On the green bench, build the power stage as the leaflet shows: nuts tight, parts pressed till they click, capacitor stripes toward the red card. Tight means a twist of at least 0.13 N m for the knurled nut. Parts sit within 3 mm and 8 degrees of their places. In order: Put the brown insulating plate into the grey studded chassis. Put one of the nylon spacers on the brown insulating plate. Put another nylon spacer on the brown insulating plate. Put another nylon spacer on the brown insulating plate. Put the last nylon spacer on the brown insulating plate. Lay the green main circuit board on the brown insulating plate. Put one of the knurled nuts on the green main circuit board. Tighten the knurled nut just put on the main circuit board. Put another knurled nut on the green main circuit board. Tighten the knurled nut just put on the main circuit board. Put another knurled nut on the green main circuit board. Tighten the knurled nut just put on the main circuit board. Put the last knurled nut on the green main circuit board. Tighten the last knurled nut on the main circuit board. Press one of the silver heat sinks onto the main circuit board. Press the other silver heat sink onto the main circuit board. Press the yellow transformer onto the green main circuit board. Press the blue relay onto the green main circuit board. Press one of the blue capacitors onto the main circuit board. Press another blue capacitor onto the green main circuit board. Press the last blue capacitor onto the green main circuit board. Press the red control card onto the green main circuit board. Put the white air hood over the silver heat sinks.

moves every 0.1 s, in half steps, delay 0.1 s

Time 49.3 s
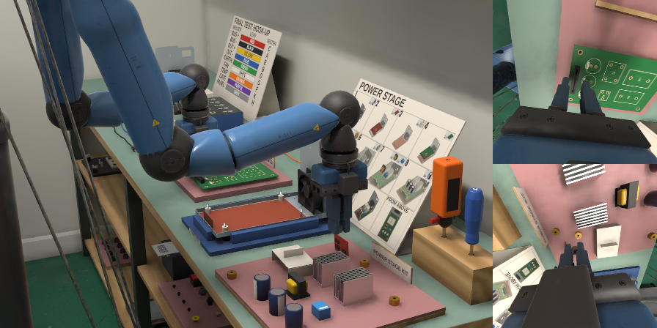C519 R538656592500600499407500464011e462607568 L465666707500600500592500538024e400611662

R468500614
R467500616
R467500616
R470504611
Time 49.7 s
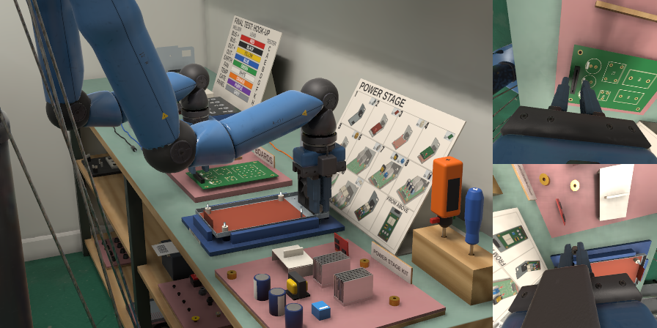C519 R531656617500600499407500464011e463606576 L465666707500600500592500538024e400611662

R473512601
R479524577
R490538540
R497534513
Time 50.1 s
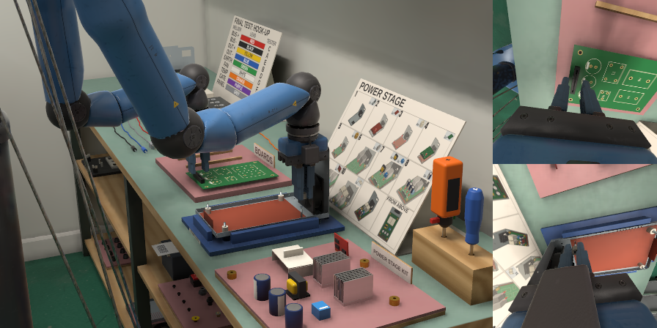C519 R525659639500600499407500464011e466603586 L465666707500600500592500538024e400611662

R499516502
hold
hold
hold
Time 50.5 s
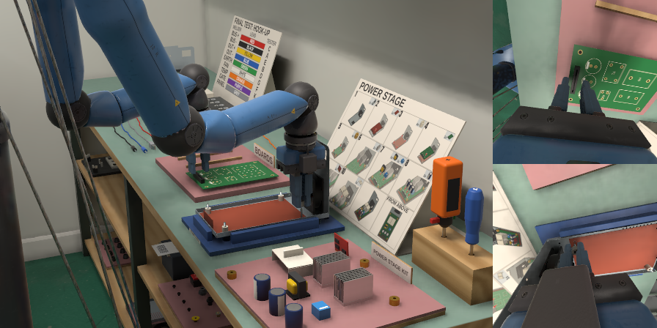C519 R525663640500600500407500464011e466603586 L465666707500600500592500538024e400611662

R502500501
R502504501
R502508501
R500508500
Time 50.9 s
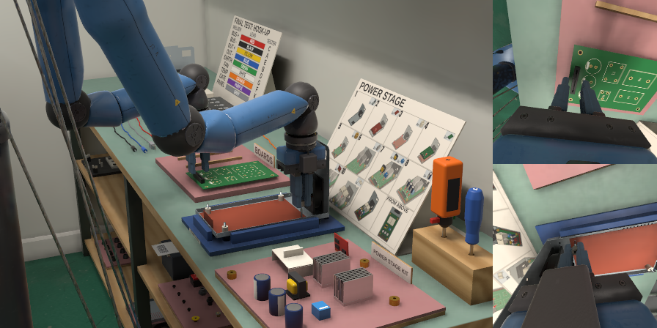C519 R525664641500600500407500464011e466603587 L465666707500600500592500538024e400611662

R498510499
R498512499
R500512500
R502510501
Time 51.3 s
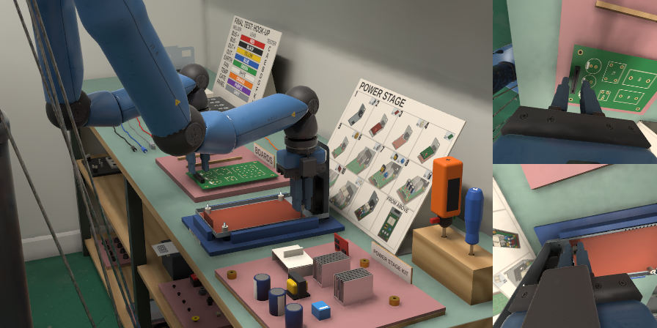C519 R525666640500600500407500464011e466603586 L465666707500600500592500538024e400611662

R500510500
R500510500
R500510500
R500508500
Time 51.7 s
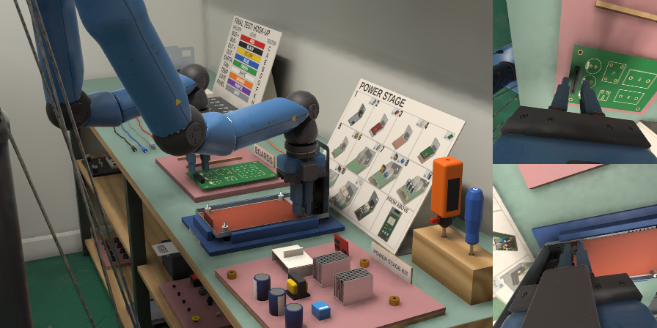C519 R525669640500600500407500464011e466602587 L465666707500600500592500538024e400611662

R500506500
hold
hold
hold
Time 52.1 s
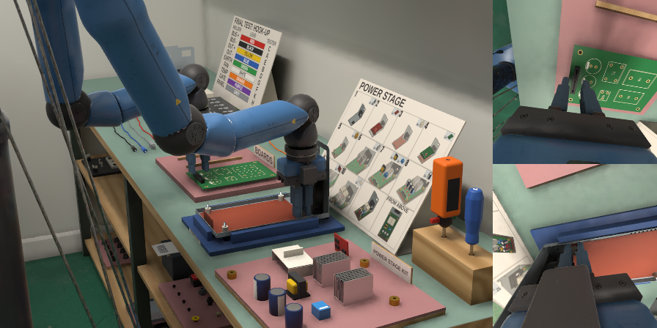C519 R525670640500600500407500464011e466602587 L465666707500600500592500538024e400611662

R500500500500500500510
R500500500500500500507
hold
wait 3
R500492500
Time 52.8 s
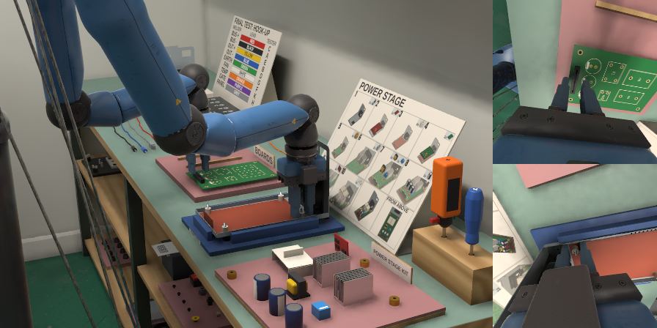C519 R525670640500600500407500464021e466602587 L465666707500600500592500538024e400611662

R500478500
R495464496500502500500
R491450488500504500500
R480454467500508500500
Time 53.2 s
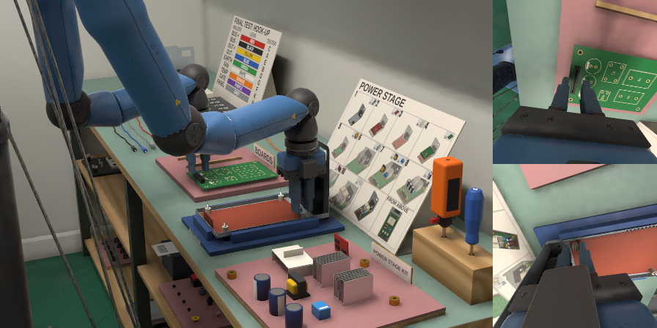C519 R525665640500600500406500465018e466603586 L465666707500600500592500538024e400611662

R461474435500514500500
R446492413499518502513
R442498405499520502500
R441500402500522500500
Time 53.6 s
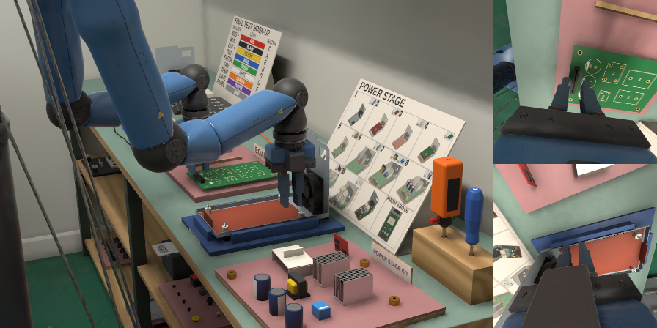C519 R515659625500600500403500476018e452609572 L465666707500600500592500538024e400611662

R440502401500524500500
R439502403499524502500
R440502404499524502500
R440502404499524502500
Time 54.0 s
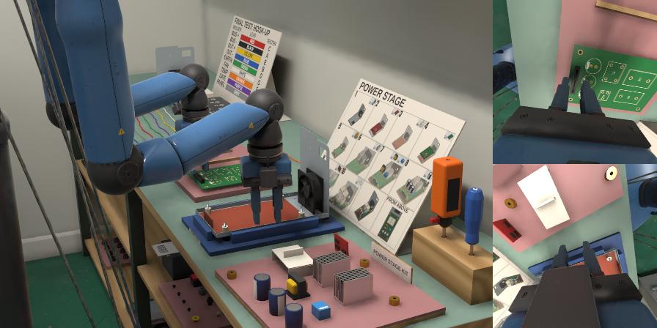C519 R502659604500600501400500493031e434611558 L465666707500600500592500538024e400611662

R440502404499522502500
R447514414497520500500
R457536432498518499500
R474548455498514499500
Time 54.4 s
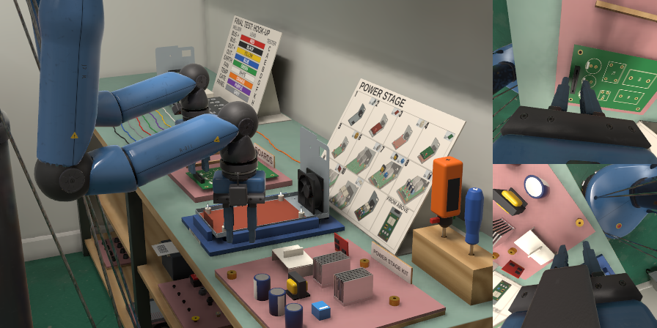C519 R490661584500600501400500510031e416608551 L465666707500600500592500538024e400611662

R489548481499508502500
R498534496499504502500
R500516500
R500502500
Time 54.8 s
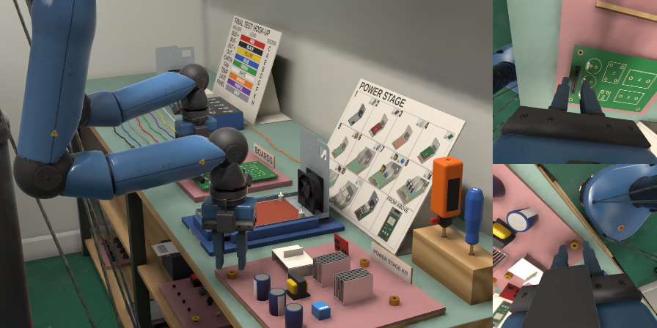C519 R488669580500600500401499515031e413607551 L465666707500600500592500538024e400611662

hold
hold
R500500500
L500502500
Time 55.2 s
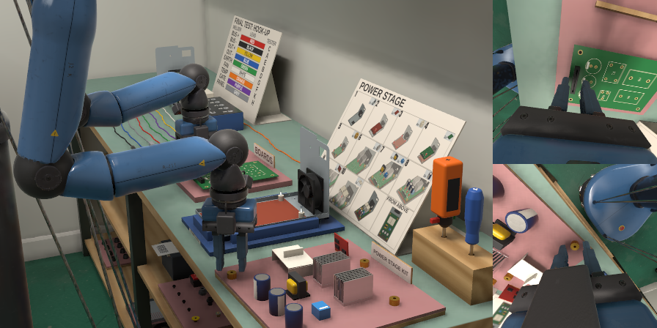C519 R488670580500600500401500515031e414607551 L465666707500600500592500538024e400611662

L500510500
L498520499
L498522499
L500520500
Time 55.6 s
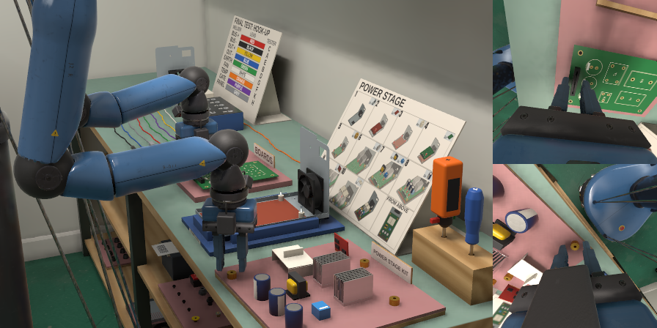C519 R488670580500600500401500515031e414607551 L465669707500600500592500538024e399611661

hold
L500502500
hold
L500500500500500500476
hold
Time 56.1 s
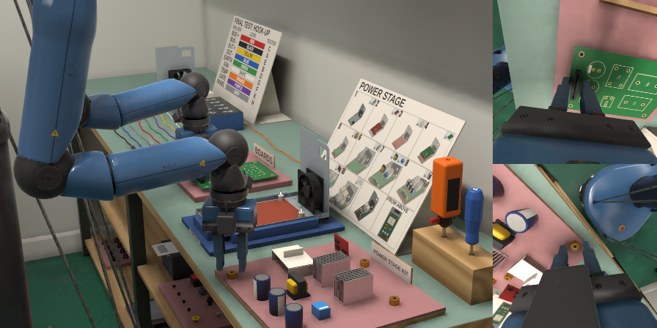C519 R488670580500600500401500515031e414607551 L465671707500600500592500538024e399611661

hold
hold
hold
hold
L500494500
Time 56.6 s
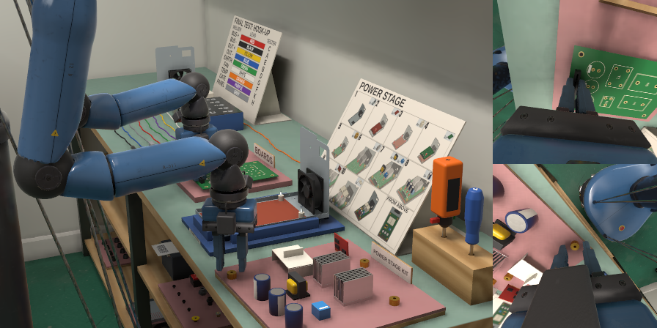C519 R488670580500600500401500515031e414607551 L465671707500600500592500538009e400611661

L500488500
L500470500
L501444496
L503426482
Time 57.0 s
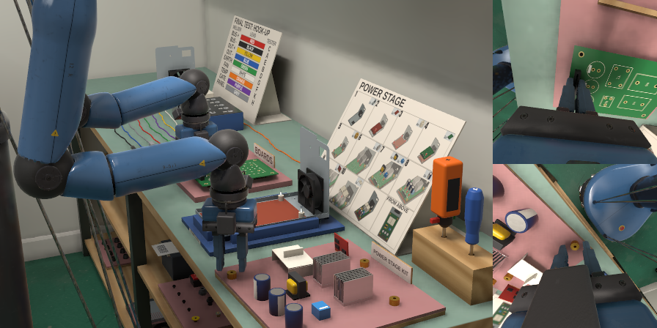C519 R488670580500600500401500515031e414607551 L465668707500600500592500538009e400611661

L508420460
L513428437
L515446418
L516466407
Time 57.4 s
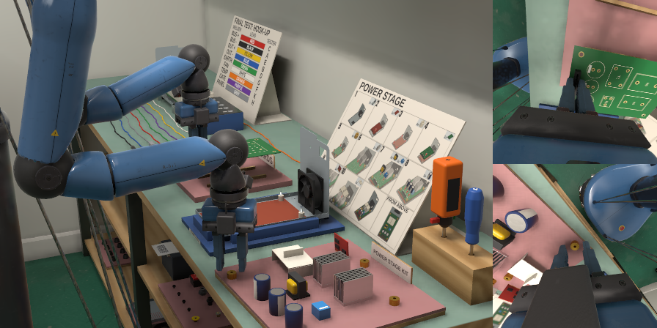C519 R488670580500600500401500515031e414607551 L467652699500600501592499538009e399611661

L520482402497502500500
L519492399
L521498397
L521500397
